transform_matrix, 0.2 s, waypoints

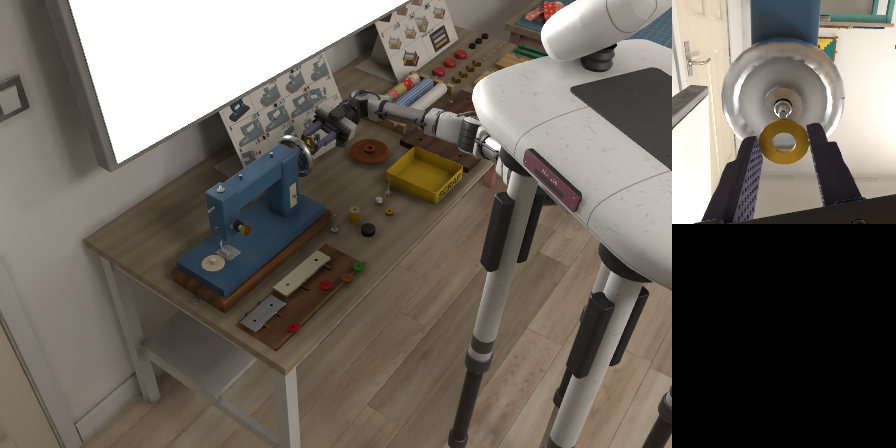R 771 293 213, -50 87 0, -84 -48 -26, 35. Base. Camera -644 831 1266, 69 -29 -66, -39 -92 0
matrix: 0.222 -0.837 -0.500 0.771 0.127 -0.484 0.866 0.293 -0.967 -0.256 -0.001 0.213; gripper: 0.035
base: 0.000 0.000 0.000

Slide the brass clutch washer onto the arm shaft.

matrix: 0.220 -0.836 -0.502 0.753 0.126 -0.486 0.865 0.329 -0.967 -0.254 -0.002 0.203; gripper: 0.030
